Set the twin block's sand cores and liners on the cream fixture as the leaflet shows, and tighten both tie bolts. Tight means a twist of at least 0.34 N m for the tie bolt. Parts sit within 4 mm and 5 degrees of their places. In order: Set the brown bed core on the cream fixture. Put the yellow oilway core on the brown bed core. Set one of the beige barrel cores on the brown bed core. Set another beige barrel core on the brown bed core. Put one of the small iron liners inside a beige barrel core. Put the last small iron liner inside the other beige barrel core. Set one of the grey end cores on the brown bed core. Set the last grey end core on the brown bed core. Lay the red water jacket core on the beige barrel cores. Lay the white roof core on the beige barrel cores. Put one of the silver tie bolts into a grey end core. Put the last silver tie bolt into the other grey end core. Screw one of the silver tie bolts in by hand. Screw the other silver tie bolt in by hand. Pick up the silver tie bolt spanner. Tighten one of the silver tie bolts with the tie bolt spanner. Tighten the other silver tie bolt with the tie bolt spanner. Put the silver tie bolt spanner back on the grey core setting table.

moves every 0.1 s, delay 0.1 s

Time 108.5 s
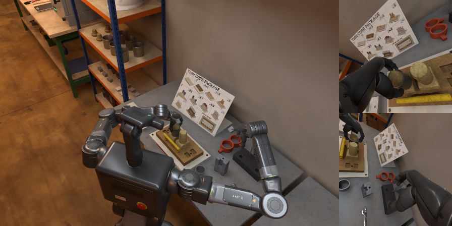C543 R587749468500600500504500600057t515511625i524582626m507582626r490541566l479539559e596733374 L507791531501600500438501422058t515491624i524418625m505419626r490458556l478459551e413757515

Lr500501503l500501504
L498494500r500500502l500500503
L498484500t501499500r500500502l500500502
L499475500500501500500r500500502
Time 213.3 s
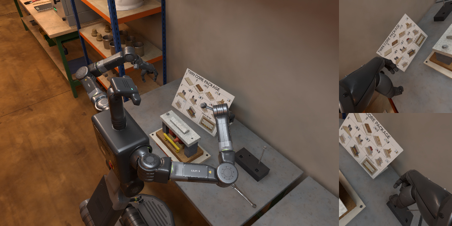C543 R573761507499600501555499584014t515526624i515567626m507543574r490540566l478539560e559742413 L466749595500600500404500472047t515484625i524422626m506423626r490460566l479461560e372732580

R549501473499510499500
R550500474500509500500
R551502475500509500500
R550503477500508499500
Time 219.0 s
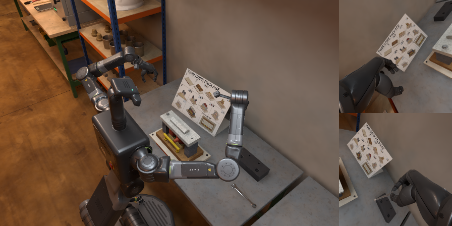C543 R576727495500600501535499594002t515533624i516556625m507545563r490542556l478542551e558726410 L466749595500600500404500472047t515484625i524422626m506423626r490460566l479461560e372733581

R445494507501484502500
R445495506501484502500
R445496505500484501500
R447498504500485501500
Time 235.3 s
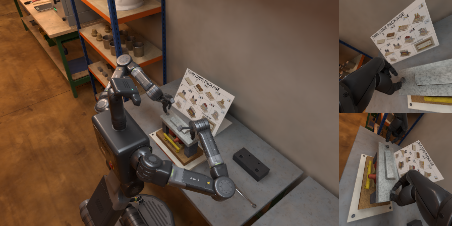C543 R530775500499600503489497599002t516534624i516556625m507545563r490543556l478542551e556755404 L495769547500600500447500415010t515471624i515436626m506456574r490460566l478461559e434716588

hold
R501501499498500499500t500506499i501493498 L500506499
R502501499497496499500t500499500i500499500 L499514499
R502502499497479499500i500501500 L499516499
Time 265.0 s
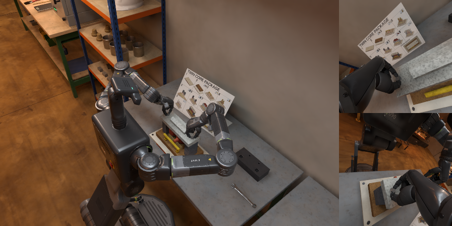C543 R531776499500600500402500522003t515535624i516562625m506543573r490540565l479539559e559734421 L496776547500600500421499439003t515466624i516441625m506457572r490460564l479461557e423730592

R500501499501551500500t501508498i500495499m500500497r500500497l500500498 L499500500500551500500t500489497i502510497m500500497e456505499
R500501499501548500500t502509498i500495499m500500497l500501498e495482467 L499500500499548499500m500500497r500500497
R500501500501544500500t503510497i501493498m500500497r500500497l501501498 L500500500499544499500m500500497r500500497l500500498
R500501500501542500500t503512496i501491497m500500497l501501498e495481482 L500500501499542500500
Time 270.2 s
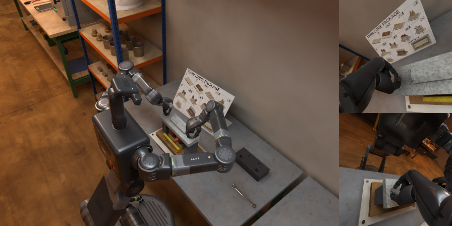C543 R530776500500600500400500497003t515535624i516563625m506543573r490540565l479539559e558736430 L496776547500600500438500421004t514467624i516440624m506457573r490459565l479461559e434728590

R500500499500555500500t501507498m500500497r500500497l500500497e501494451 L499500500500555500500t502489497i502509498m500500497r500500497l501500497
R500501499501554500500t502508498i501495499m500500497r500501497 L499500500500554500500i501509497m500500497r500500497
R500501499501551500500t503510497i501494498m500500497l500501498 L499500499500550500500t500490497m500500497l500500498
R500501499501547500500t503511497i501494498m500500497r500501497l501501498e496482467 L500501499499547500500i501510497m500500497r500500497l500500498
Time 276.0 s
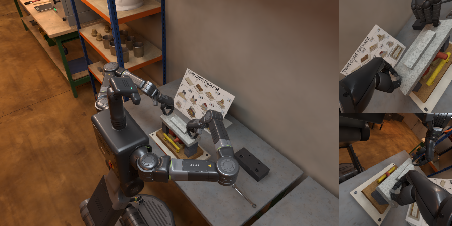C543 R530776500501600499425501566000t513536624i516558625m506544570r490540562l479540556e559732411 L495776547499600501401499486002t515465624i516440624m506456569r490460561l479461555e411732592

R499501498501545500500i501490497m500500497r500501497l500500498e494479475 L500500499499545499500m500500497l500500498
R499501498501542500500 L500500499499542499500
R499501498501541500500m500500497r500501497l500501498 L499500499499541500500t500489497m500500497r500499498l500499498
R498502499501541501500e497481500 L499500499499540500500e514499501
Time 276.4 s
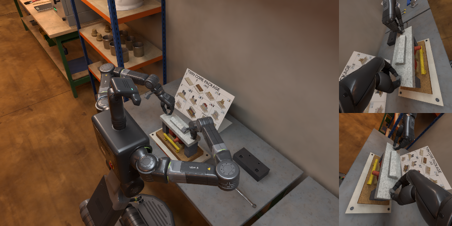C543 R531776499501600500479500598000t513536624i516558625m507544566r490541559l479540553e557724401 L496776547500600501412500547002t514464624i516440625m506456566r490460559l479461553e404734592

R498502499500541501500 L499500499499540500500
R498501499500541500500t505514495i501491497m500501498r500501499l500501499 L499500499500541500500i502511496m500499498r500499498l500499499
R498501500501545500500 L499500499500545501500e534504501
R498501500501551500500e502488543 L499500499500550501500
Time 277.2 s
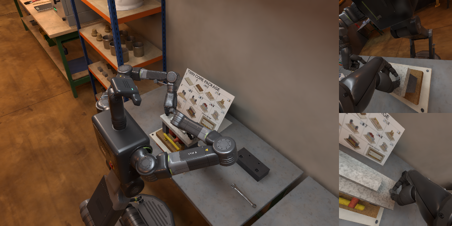C543 R531776499500600500590500543001t513535624i516557624m507545563r490542556l478542551e556713424 L496776547500600500526500597002t513465624i516441624m506455563r490457556l478458551e431735591

Rt507515495i501493498r500501500l500500499 Lt503490497
hold
L498500501i502510497
R499499501500500500500 L499499500500500500500
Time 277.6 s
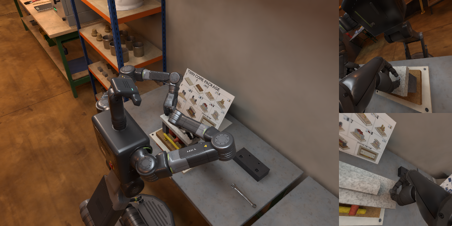C543 R531776499501600500594499535001t513535624i516557625m507545563r490543556l478542551e555712429 L496776547501600500534500594002t512465624i516441624m506455563r490457556l478458551e435736590

Rt508515496
hold
Lt504489497i501511496
Rt506511496i501494498 L498500501t503491497i500508497
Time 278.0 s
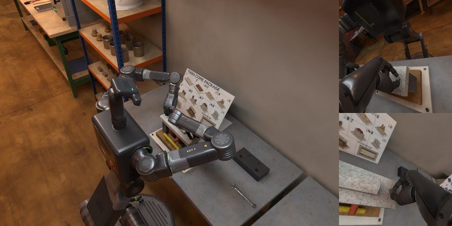C543 R531776498501600499594500535001t514535625i516557625m507545563r490543556l478542551e555712430 L496776547501600500535500594002t512464624i517441625m506455563r490457556l478458551e435736590

R499500503t501504499i500498499 Lt501497499i500503499
R499501503t500499500i500501500 L497500502t500501500i501499500
R498501503t500499500 Lt500501500i501498500
Rt501498500i500502500 Lt501502500i501498500
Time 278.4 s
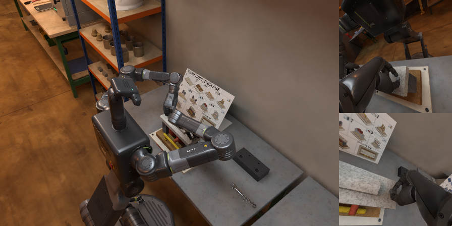C543 R531776499501600499594500535003t513534625i516558625m507545563r490543556l478542551e555712430 L496776547500600500535500594004t511466624i516440625m506455563r490457556l478458551e435736590

R499501502t502498500i500502500 Lt501502500i500498500
Rt502494500i499505500m500500502r500499501l500499501 Lt501502500
Rt504494500i499506500m500499505r500500503l501497503 Lt501502500i500499500
Rt505494500i499504500m500499504r500499504l500499504 Lt501502500i500499500
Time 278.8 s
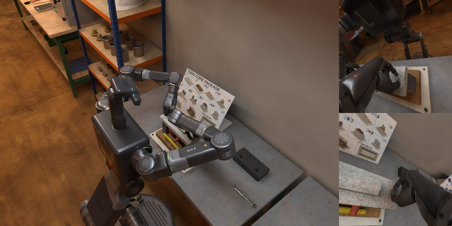C543 R531777499501600499594500535007t511531624i516562625m507545564r490543556l478541551e555712430 L495777547500600500534500594007t512468624i517437625m506455563r490457556l478458551e435736590

Rt505496500m500499507r500497505l501499503 Li500499500
R498500500501497500500t505497501i500501501r500498506l501500506 L500499499500496500500t500502500
R498500499501480500500t502500500m500500506r500499506 L500499499500479500500t500501500
R499500499501461501500t500506499i501496499m499500502r500500503 L499500499500461500500
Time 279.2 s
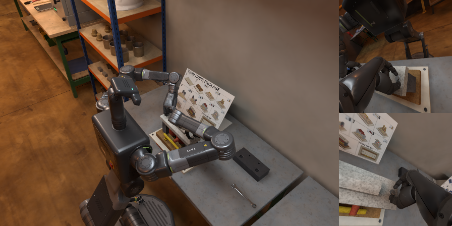C543 R531777500501600499592500539012t516527624i515564625m507543571r490540563l479539557e555713430 L496777547500600500529500596009t513470624i517437625m506455563r490457556l478458551e434736590

R499501499501451501500t499512497i501491497m500500498r500501498l500501498e504511445 L498499499500451500500t500499500e456497506
R498501499501449500500t499500500i500501500m500500501r500500501l500500501 L499499499500449500500t502502501i498498501m500501512r501503510l501503509
R498500499501451500500t499498501 L500499500500451500500t503498500i499500500m500501511
R500500499501453500500e496505466 L500500500500454499500t502502501i498499501r500502507l501502506
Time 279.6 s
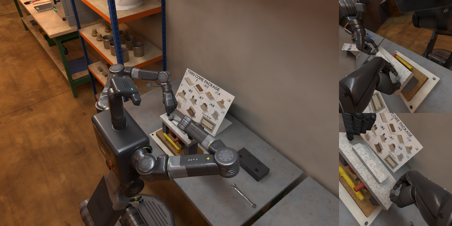C543 R530777499501600499547501588005t516532623i516560624m507543572r490541564l479539558e557716411 L495777547499600501462499592009t513470624i516436625m506457568r490459560l479460555e419735592

R501500500501457501500t499503500i500498500m500501500r499500500l501500500 L500500500500458499500t501501500r500500502l500500502
R500500500501460501500t500507499i501494499m500500497r500500497l500500497 L500500500499460499500m500500501r500500501
R500501500501460501500t500508498i501492498l501500497 L500500500499461500500i499498500l500500501e483492499
R500500500501459501500t500496501i500504501m499500502r500500501l500500501e505527502 L500500499500460500500
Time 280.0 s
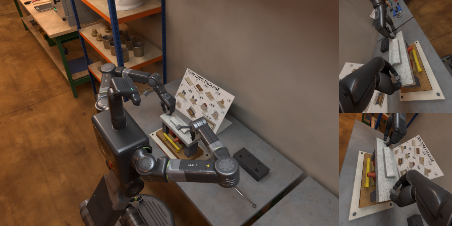C543 R530777499501600499488501599004t515533624i516560624m507543572r490540564l479539558e556718401 L495776547500600500416500554010t515471624i515436626m506456574r490460565l479461559e406733592

R500500500501458501500t499494501i499506502m499500502r500500502l500500502 L500500499500458500500
R500501499501456501500t499493501i499507502m500500502e506534519 L500500499500456500500i499498500e510504501
R500501500500453500500i499506501m500500501r500500501 L500500500500454500500
R499501500500451500500t500499500 L500500500500451500500
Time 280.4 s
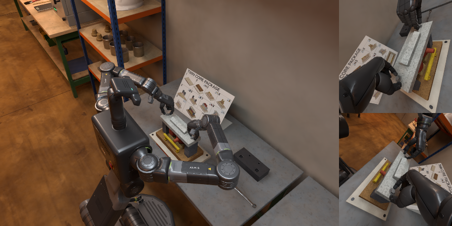C543 R531776499500600501433500574011t515528625i515564626m506543574r490540566l479539559e558729405 L495777547500600500400500497011t515471624i515435625m506456574r490460566l479461560e405731592

R499501500499450500500t500502500i500502500 L501500500500449500500
R499501499499449500500t500507500i500495500e500505546 L501500500500448501500t500495500i500504500
R500501499499449500500t500506500 L500500500501449501500e564492491
R500501499500461499500t500506500i501494500 L499500499501461501500e549489490
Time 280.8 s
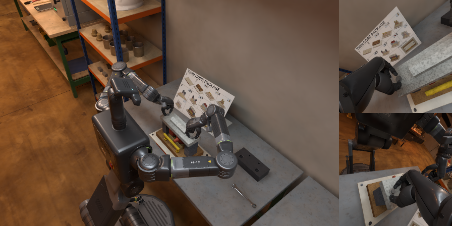C543 R530776500500600501401500512008t515531625i515565626m506543574r490540566l479539559e559735422 L496777547501600499427500431008t515469624i515437625m506456574r490460566l479461560e423731592

R500502499500481499500t500505500i501493500 L499500499501481501500t500501500i500504500
R500502498500509499500t500505500i500498500 L499500499501509501500i501504500
R500502498499537499500t500502499i501495499 L499500498501536501500t502501500i501504500
R501502498499553499500t501507497i501492497m500500498r500500498l500500499e503498454 L499500498500552501500t501500500i500501500
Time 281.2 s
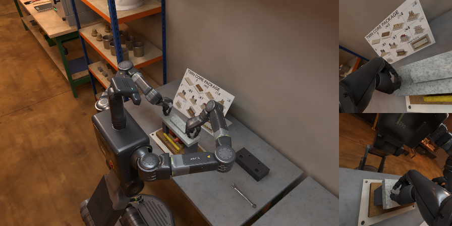C543 R530776500499600501400499499003t514534625i515561626m506543574r490540566l479539559e558735429 L495776547501600500436500423006t514469624i516441625m506456574r490460566l479461560e433728590

R500502499500556499500t503510496i502489496m500500497r500500497l501500497 L499500499500555501500t501494499i501505499l500500499
R501502499501553499500t503511496 L499501499500553500500t501490498i501509497m500500497r500500497l500500497
R501501499501549500500t503513496i502489496m500500497r500500497e496487462 L499501499500549500500t501490497i502510496l501500497
R501501498501548500500t503514496m500500497r500500497l500500498e495479468 L499501499499547500500t501490497i502512496m500500497
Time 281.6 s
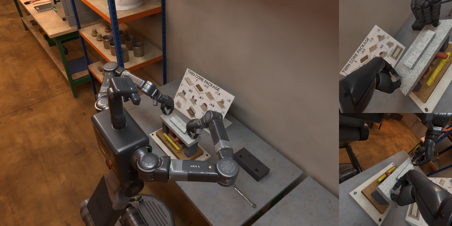C543 R530776500500600500426500568001t514535624i516557625m506543572r490540563l479539557e559733411 L495776547500600501401500487002t515466624i516441626m506456573r490460564l478461558e410731592

R501501498501545500500i501489497m500500497l500500498 L499501499499544500500t500490497i502513496m500500497r500500497l501499498
R500501498501542500500m500500497r500500497l500501498e495481484 L499500499499542500500t500489497m500500497l501500498
R500501499501541500500 L499501499499541500500m500500497r500500497l500500498
R500502499500541500500t502513496i502489496m500500497r500501497l500501498 L499501499499541500500t501490497i502514495m500500497r500500497l500500498
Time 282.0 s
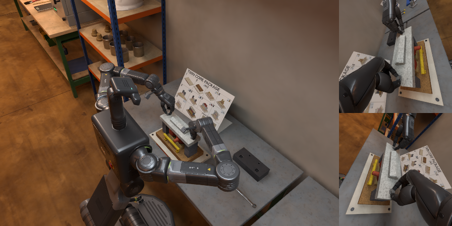C543 R530776499501600500480500598000t514535624i516558625m506544568r490540560l479540554e557725401 L496776547500600501412500547001t515465624i516441626m506456569r491460561l479461555e404732592

R499502499500541500500e500487510 L499501499500541500500m500500497l500500498
R499502499501541500500m500500497r500501498l500501498 L499501499500542501500m500500497r499499497l500499498
R499501499501545500500e502488529 L499501499500546501500
R499501500500551500500t503513496m500501497r499501498l500501498 L498501499500551501500m500500497l500499498
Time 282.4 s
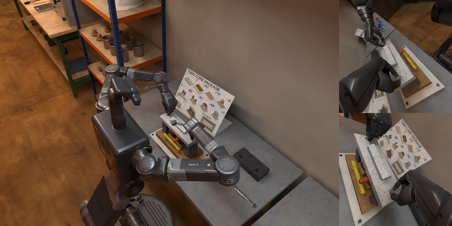C543 R531776499500600500537500593001t513535624i516557625m506544565r490541558l478541552e557720404 L496776547500600501453500588001t515464624i516441626m507456566r490459558l479460553e412735592

R499501500500556500500 L498501500500556501500
R499501500501556500500e496489561 L498501500500557501500m500499498r500499499l500499499e551502493
R499501501501539499500r500502499 L499501501500540501500
R499501501500518499500 L499501501500518501500
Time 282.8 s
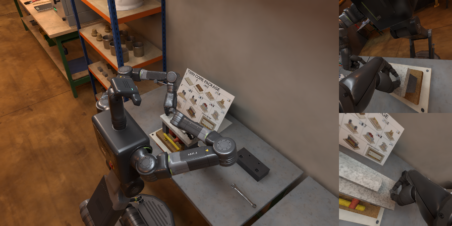C543 R531776499500600500591500542002t513534624i516557625m506545563r490542556l478542551e556715424 L496776547500600500526500597002t514465624i516441625m507455563r490459557l478459551e431737591

Lt502490497r500498499
Rt505514496 L498501501500501500500
hold
R499499500500500500500 L499499500500500500500
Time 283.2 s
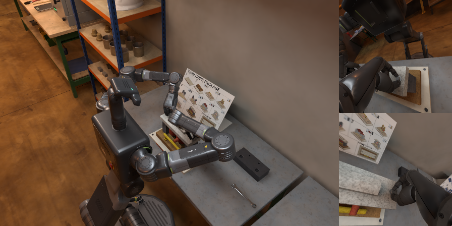C543 R531776499500600500594500535001t512534624i517557625m506545563r490543555l478542551e556714430 L496776547500600500534500594002t514465624i516441625m507455563r490457556l478459551e435737590

hold
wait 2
R499499500500500500500 L499499500500500500500
Rt505514496i501491497
hold
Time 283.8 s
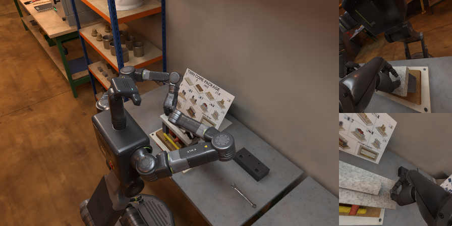C543 R531776499500600499594500535002t513535624i516557625m506545563r490543555l478542551e556714430 L496776547500600501533499594002t514465624i516441625m507455563r490457556l478459551e435737590

hold
Rt504512497i501492498 Lt503492498i502510497
R499500500t501504499i500497499 L499500500t501497499i501504499
R499501501501501500500t500499500i500501500 L498501501499501500500t500501500i500499500
Rt500499500
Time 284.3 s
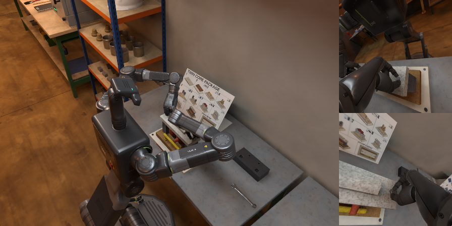C543 R530776499500600499594500535002t513534625i516558625m506545563r490543555l478542551e555714430 L496776547500600501533499594002t515465624i516441625m507455563r490457556l478459551e435737590

R499501500501500500500t501498500i500502500 Lt500502500i500498500
Rt501498500i500502500 Lt500502500i500498500
Rt502494500i500505500m500500501r500499501l500500501 Lt500504500i500496500
Ri499505500m500499505r500498504l500499504 Lt500503500i499495500
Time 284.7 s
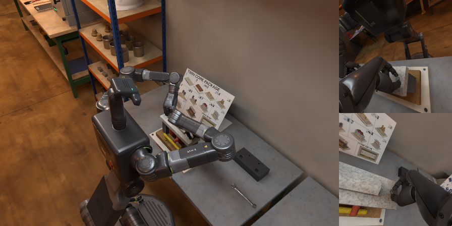C543 R530776499500600501594499535004t512533624i516560625m506545563r490543555l478542551e556714430 L496776547500600500533500594005t514467624i516439625m507455563r490457556l478459551e435737590

Rt504494500i499505500m500499504l501497504
Ri499504500m500499507r500498506l500499504 Li499495500
R499501499500498500500t504496500i499504500m500500505r500500504 L499500499500498499500
R500501499500482500500r500500503l500500502 L499500499500482499500
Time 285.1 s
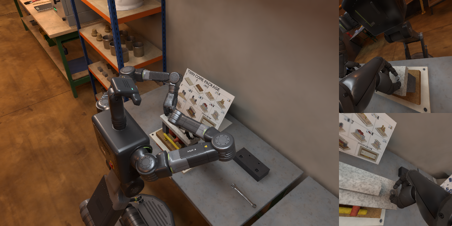C543 R530777500500600501594500535011t515528624i515564625m506543567r490541560l478539555e556714430 L495777547500600500533500594009t514469624i515437625m507455563r490457556l478459551e435737590

R500501499500463500500t501500500i500501500m500500504r500500504l501499504 L499500499500463500500i499497501
R499501498500452500500t499507499i501495499m500500502r500499502l501499503 L499500499499452500500t501498500i500499500m500502511r500503510l501502508
R499501498500449500500t499512498i502490498m500500498r500500499l501500499e500509448 L500500498499450499500t502493498i501505499m500502509r500503508l501502507e454495505
R499501498500450500500t500512497i502488497m500500497r500500497 L501500499499451499500t502488497i502510498m500501504r500501504l501501503
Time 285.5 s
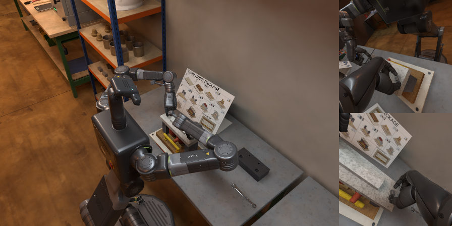C543 R530777500500600500571500570011t517528624i515566625m507543573r490540565l479539559e557717417 L495777547499600501491499600009t514470624i515435625m507456565r490458557l478459552e424737592

R500500498500453500500t500509498m500500497e496504465 L500500499499454499500i501510498m500500497r500500497l500500498
R502500499501456500500m500500497r500500497l501501498 L500499500500456499500r500500497
R502500500501459500500t498507498m500500497l501501498 L501499501500459500500m500500497r500500497l500499498
R502500500501460500500i501494499m500500497r500500497l500501498 L501500501500460500500t500498500i500503500m500500497r500499497l501499498
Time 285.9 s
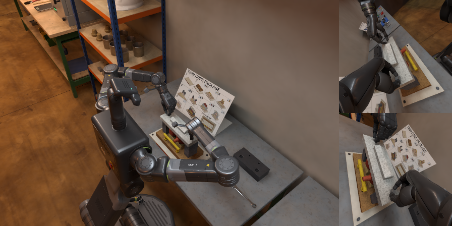C543 R530777499500600499511500599002t518535623i516559623m507543569r490540562l479540556e556719402 L495777547500600501431499572000t515464623i516439624m507457568r490459561l479460555e409735592

R502500500500459500500t497506498i500495499m500500497r500501497l500500498e504519502 L501500500500460499500t501500500i500501500
R502500500500459500500t497503499i500498500m500500497l500500498e506527510 L500500500500459499500t501501500i500499500m500499499l500499499
R502501501500457500500t497501500i500499500m500501498r500501498l500501498 L500501500499457500500t501501500i500498500m500499501r500500501
R501501500500454501500t499499501i499500500r499501499l500501499 L500501500499454500500m499499503r500500502l500500502
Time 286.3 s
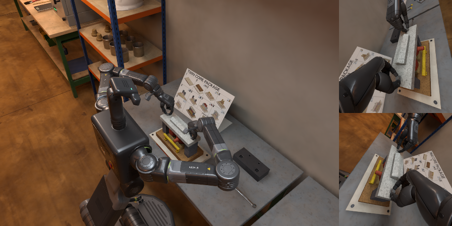C543 R530776499501600500455500590001t516535623i516560624m507543565r490541558l479540553e557726403 L495777547500600501403500523002t515465623i516439625m507457565r490459558l479459553e404733591

R500501499499452501500t500498501i500502501m500501502r500500501l500500501 L501500501500452500500t500502501i499497501m499500504r500500503l500501503
R499501499499449500500t500498500m500500503r500500502l500499502 L501500501501450501500m500500504r500501504
R499501499499448500500t500502499i500497499m500499504r500499503l500499503e501506545 L501500500500449501500t500498500i500502500m500500503l500501503
R500501499499449500500t500507498i501492498m500500501r500500501l500500501 L500500499500449501500t501492498i501508498m500500501r500500501l501500500e562491492
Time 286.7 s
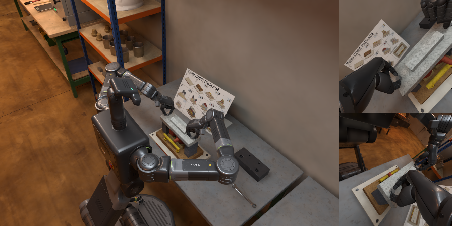C543 R530776499501600501409501541005t515533624i516562625m507544566r490541559l478541553e559733416 L495777547500600499410500457006t515467624i516437625m506456569r490459561l478460555e416732592

R500501499499458500500t501509498i502490497m500500498r500501499l500501499 L500500499501458501500t502488497i502511497m500500497r500500497l501499498
R500501499500476500500t501508498i502490497r500501497l501501498 L501500499502476501500i501509497
R500502498500502500500t500508498i501490497m500500497l501501498 L500501499501502501500t503488497m500500497r500500497l500500498
R500502498499527499500m500501498r500501498l500501498 L500500499500527501500t504489497m500500497r499500497l500500498e468498507
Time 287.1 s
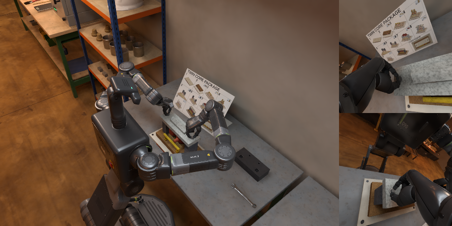C543 R530776500500600501401500487001t516536623i516560624m507544566r490542559l478541553e558733430 L495777547501600500446500416002t513465624i517442624m506456568r490459560l479459555e435730589

R500502498499544499500 L500500499500544501500m500500497
R501501499500552500500m500501499r499501499 L500500499500551500500m500500497r500499498l500499498
R501501499501551500500t502509497e499493455 L500500499500551500500t501489497m500499498l500499498
R501501499501550500500 L500500499500550500500
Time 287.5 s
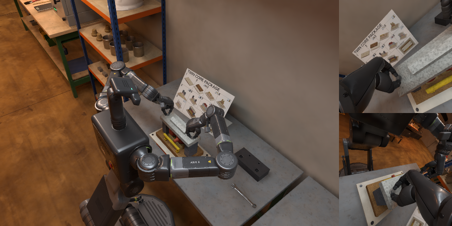C543 R530776499501600500407501537001t514536623i516559624m507545564r490543557l478542551e559733418 L495777547500600500412500453001t516464624i516441624m507456564r490459558l478459552e418731592

R501501499501548500500 L500500499500548500500i501509498m500499499r499499499
R501501499501546501500 L501500499499545499500
R500501499501543501500e494476480 L501500499499543499500
R500501499501529501500 L501500499499529499500
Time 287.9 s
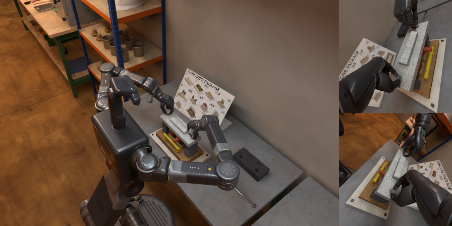C543 R530776499501600500451501587001t515535623i516559624m507545563r489543556l478542551e558728403 L495777547500600501402499519001t515463624i516440625m507455563r490458556l478458551e404733592

R500501499501513501500 L500500499499513500500
Rt503510497i501493498r500500499 L500500499
R500501500500501500500 Lt500491497i502510497r500499499
hold
